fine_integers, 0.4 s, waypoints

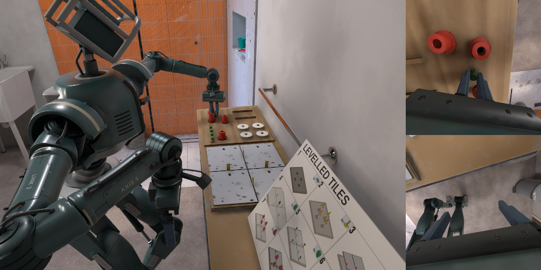R 319 -286 129, -1 0 -100, 16 -99 0, 110. L 317 608 31, 1 0 -100, -99 15 -1, 17. Base. Camera 494 -786 635, -16 87 -46, 99 15 -5
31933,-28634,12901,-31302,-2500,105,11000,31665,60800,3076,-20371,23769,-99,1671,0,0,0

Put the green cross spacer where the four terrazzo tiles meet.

31934,-28632,12901,-31302,-2500,105,11000,31874,60312,8391,-20374,23756,-104,864,0,-14,0
